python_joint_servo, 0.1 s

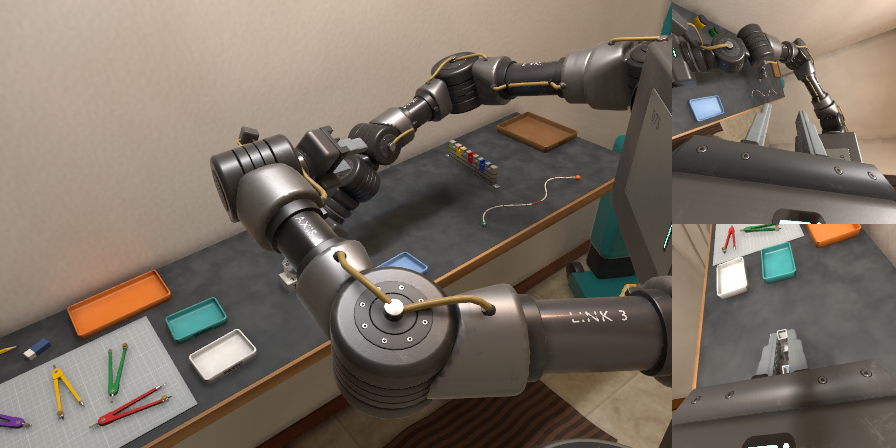R joints 74 35 -92 88 -26 -15 -94, 688 -127 46, 56 52 -64, 67 -74 0, 12. L joints 91 19 -76 73 -50 55 114, 542 -44 339, -42 -86 -29, -60 3 80, 36. Torso joints 709. Camera 397 674 752, 19 -78 -59, -98 -18 -8
right.servo_j([1.290, 0.615, -1.610, 1.529, -0.460, -0.256, -1.642])
right.gripper.move(0.012)
left.servo_j([1.591, 0.326, -1.327, 1.275, -0.868, 0.967, 1.992])
left.gripper.move(0.036)
torso.move(0.709)

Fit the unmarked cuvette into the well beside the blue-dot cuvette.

right.servo_j([1.284, 0.612, -1.612, 1.521, -0.453, -0.254, -1.648])
right.gripper.move(0.008)
left.servo_j([1.591, 0.326, -1.328, 1.273, -0.868, 0.969, 1.991])
